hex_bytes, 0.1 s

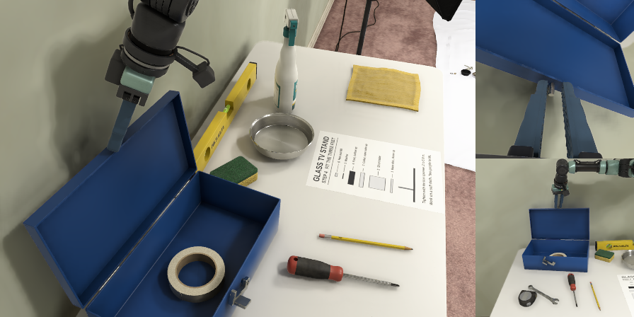R -183 418 516, -43 90 -3, -1 -4 -100, 17. Camera 711, 0 67 75, 100 0 0

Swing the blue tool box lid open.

8007FF8007FB7FB7F76C7
